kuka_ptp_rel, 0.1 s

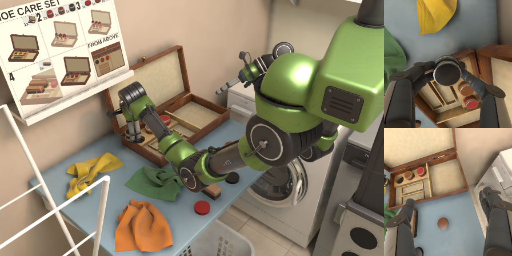R joints 17 8 140 53 -104 103, 528 -240 1102, 64 0 -77, -14 -98 -11, 126, tips 0 -75 146, 12 74 147, -12 74 147. L joints -7 36 79 15 -72 161, 739 107 975, 9 -5 -100, 89 -45 10, 44, tips 0 30 145, 12 -32 146, -12 -30 146. Torso joints 619. Base. Camera -179 808 1815, 53 -61 -59, -75 -66 -1

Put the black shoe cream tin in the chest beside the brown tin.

L: PTP_REL {A1 -0.89, A2 0.92, A3 -2.14, A4 -0.94, A5 1.47, A6 0.74}
L: GRIP(28.9)
